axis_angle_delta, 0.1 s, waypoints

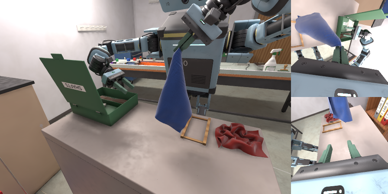R 468 -200 178, 0 86 -51, 100 0 0, 49. L 471 35 360, -3 -69 -73, -6 -73 69, 2. Base. Camera 943 169 420, -78 -45 -44, -48 88 -5

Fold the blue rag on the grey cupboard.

right position: -0.1 0.1 0.0; rotation: -0.97 0.20 0.11 0.2
left position: 0.0 0.2 -0.2; rotation: -0.63 0.45 0.64 9.6; gripper: 0.2
base: 0.0 0.0 0.0
